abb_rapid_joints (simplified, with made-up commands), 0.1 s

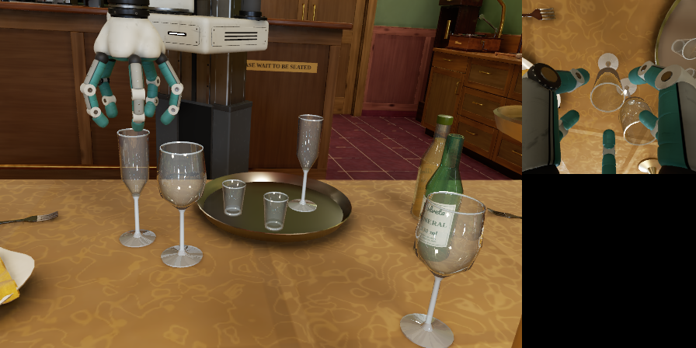R joints -37 33 106 0 41 -53, 477 315 224, 0 0 -100, 1 100 0, 85, tips 0 -50 146, 48 -16 146, 30 41 146, -30 41 146, -48 -16 147. Torso joints 793. Camera 972 845 387, -81 -47 -34, -52 85 6
MoveAbsJ [-36.9,33.1,105.8,0.3,40.9,-52.6], v10, fine, tool0;
g_MoveTo 84.6;
Set_thumb [0.0,-50.3,146.4];
Set_index [48.2,-15.8,146.4];
Set_middle [29.8,40.7,146.2];
Set_ring [-29.6,40.5,146.3];
Set_little [-47.6,-15.5,146.8];
Set_torso [793.5];

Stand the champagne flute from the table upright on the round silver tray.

MoveAbsJ [-36.8,35.7,105.5,0.3,38.7,-52.6], v150, fine, tool0;
g_MoveTo 75.0;
Set_thumb [0.0,-45.5,146.4];
Set_index [44.2,-13.8,146.4];
Set_middle [26.8,36.7,146.2];
Set_ring [-26.6,36.6,146.3];
Set_little [-42.8,-13.6,146.8];
